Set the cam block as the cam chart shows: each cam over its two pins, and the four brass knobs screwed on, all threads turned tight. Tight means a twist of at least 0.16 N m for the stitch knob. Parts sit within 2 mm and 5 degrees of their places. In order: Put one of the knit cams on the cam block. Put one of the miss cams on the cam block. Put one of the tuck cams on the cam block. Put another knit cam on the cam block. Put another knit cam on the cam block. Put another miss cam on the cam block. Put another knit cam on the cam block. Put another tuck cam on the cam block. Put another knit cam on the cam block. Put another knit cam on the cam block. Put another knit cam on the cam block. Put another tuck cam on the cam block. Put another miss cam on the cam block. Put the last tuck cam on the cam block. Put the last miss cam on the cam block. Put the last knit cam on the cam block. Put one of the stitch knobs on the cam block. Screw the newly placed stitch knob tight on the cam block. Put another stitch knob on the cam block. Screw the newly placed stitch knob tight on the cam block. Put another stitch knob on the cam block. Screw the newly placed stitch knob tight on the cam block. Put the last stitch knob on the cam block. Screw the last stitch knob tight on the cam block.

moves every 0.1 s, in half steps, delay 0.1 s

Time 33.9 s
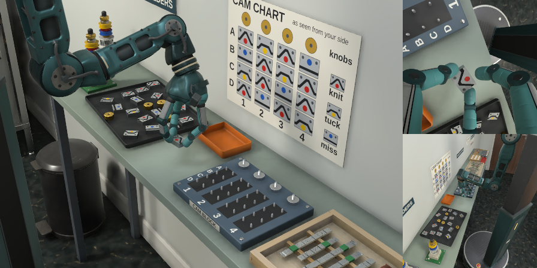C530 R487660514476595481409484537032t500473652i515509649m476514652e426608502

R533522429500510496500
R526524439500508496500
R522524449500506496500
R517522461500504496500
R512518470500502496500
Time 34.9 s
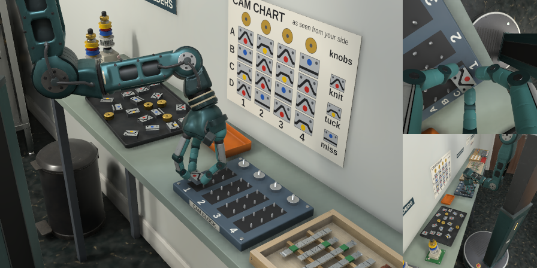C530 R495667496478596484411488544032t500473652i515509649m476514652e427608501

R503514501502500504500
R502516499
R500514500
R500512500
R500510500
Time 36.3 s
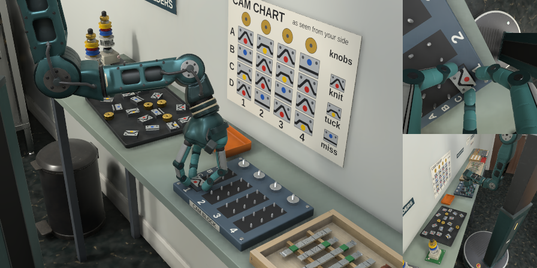C530 R495671496477596484411486544037t500470652i517510649m473515652e428608501

Ri511506502m495503500
Ri510506502m497502500
Ri507504502
Rt500503500i500500502m503498500
R501496502t500505500m504498500
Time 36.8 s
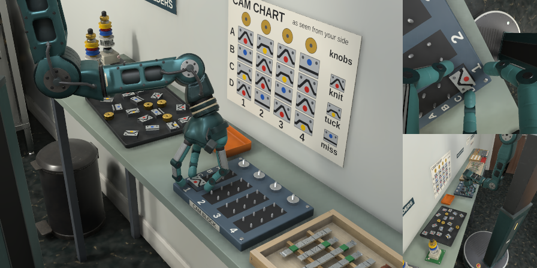C530 R495671496477596484411486544052t500465652i528516652m469518652e428608501

R500490500i496498500m504498500
R500482500t500505500i495497500m504498500
R499474503t500505500m504498500
R498472514501494502500m504498500
R497476526500488504500t500502499i497498499m503498499
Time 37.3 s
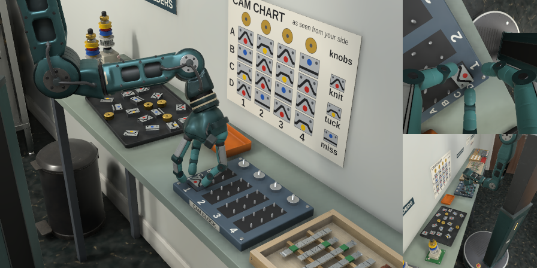C530 R495667497477596484411486544038t500473652i523513653m475514652e428608501

R495480540498482505500t500501500i500500499m502499500
R495482554496476506500i501500500
R492486566495472509500
R489488574495468509500
R486490582497464508500
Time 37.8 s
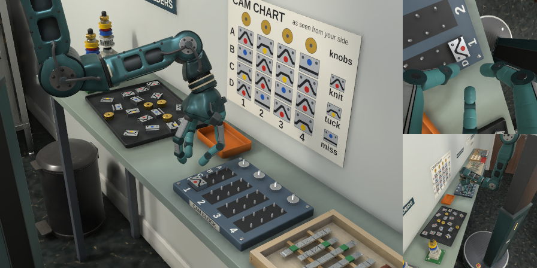C530 R493662510476594476405482525035t500474652i523513652m477513652e430608503

R484492587497460508500
R480494594496458506500
R478496597495456504500
R475496601497456504500
R473498602496456502500
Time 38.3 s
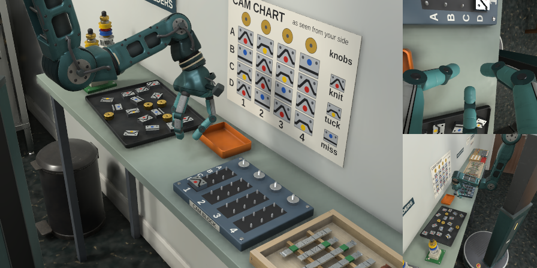C530 R488660534482591463404477488035t500474652i523513652m477513652e433607510

R471500601497456499500
R468502600499456498500
R466504596499456498500
R467506593499458498500
R465510590501460497500
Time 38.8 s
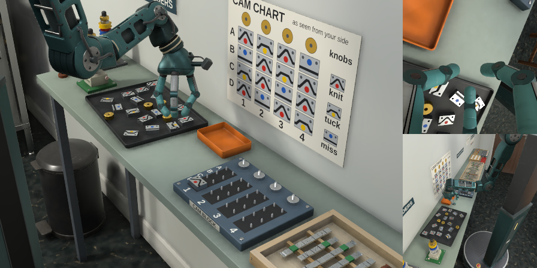C530 R480660563502590456418477447035t500474652i523513652m477513652e434605520

R465516583501464497500
R465522575501466497500
R468524567502466499500
R469528557503470501500
R472528549503476501500
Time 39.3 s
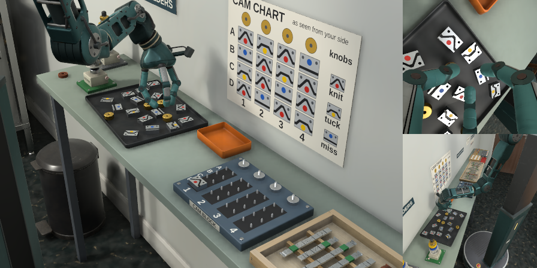C530 R471666583518590460438478424035t500474652i523513652m477513652e432602530

R478524537503480501500
R483520526504486503500
R491512513503492501500
hold
R500500500
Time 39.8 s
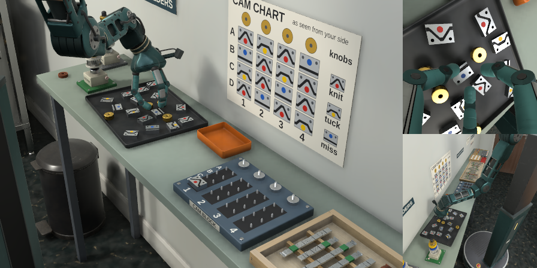C530 R468670589522590463447479418035t500474652i523513652m477513652e431601533

hold
R500502500
R501512502501500502500
R501522502
R503524501
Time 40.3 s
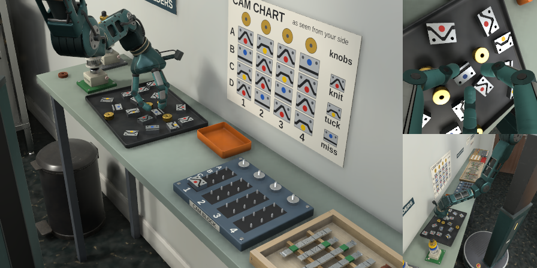C530 R468674589521591463448479417035t500474652i523513652m477513652e431601534

R502518499
R500510500
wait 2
Rt500502500i498499500m502499500
R500502500t500504500i496498500m504498500
Rt500504500i496497500m504498500
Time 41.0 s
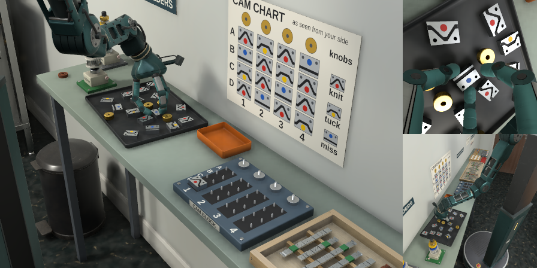C530 R468676590521591464448479417032t500476652i521512652m479512652e431600535

Rt500501500i498499499m502499499
Rt500506497i492496496m509495496
R499500498t500511495i486492493m515491492
R499492498t500514493i484491491m518490490
R500480500t500509496i495497497m511493494
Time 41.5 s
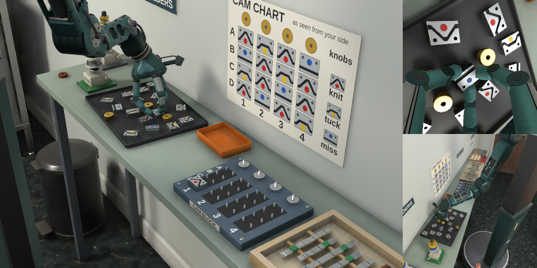C530 R468675589521591464448479418018t500478651i508504646m481511651e431600534

R500468500t500504499i505503503m506497498
R500462500i508505505
R500474500t500506498i505503503m507496497
Rt500508496i499500499m509494495
Rt500509496i496498498m511493495
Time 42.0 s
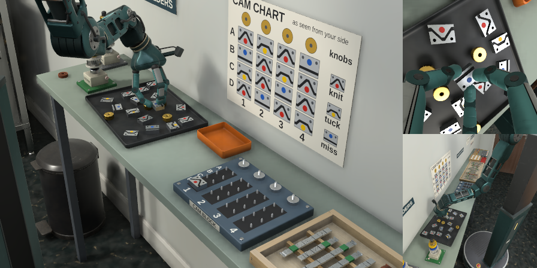C530 R468669589521591464448479417022t500478652i512507649m481511652e431601533

Rt500510496i495497497m513492494
R502498499500502500500t500512494i493496496m515491492
R508490489498510501500t500513494m516490491
R518482478497520504500t500515494i495497498m517489491
R526474466495532504500
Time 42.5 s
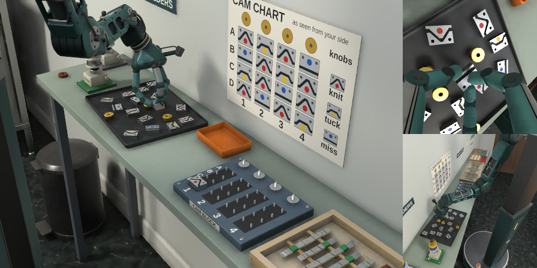C530 R469668588518591462444478420015t500479651i505503644m481511651e432601533

R531472454493542508500
R538470444493550508500t500513494i500500501m516490491
R542470435493558508500t500512495i503502502m515491493
R544474426493564508500t500510496i504502502m513492494
R547478418495570507500t500509496i505503502m512493495
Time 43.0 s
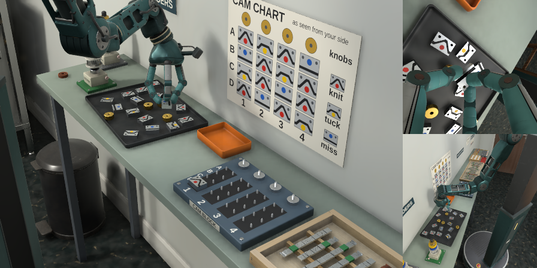C530 R479659571489588455414469459016t500479652i505503646m481511652e439600531

R548482410495574507500i504502502m511493495
R548486406495578507500t500508497i503502502m510493496
R548490402494582505500
R547494395494584505500i501500500m511493495
R544498393493584503500m511493495
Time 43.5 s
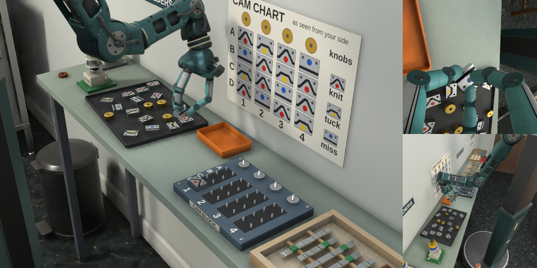C530 R490656546455585473412462529019t500479652i509505648m481511652e451600524

R542502393494582501500t500508497i501500500m510494495
R539504392494582501500
R535506392492580502500
R532508396491578500500
R529510399491576500500
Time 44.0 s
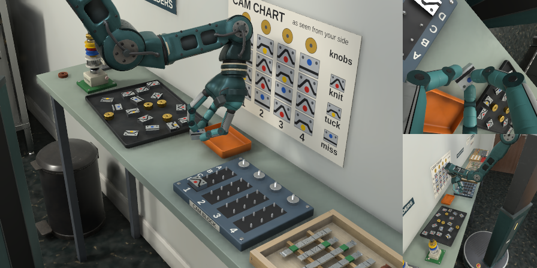C530 R500657518446584508457465583019t500478652i509505648m481511652e460599511

R523512405491572500500
R517516410490568498500
R513520416490564498500
R508522425490562498500
R503524437490556498500
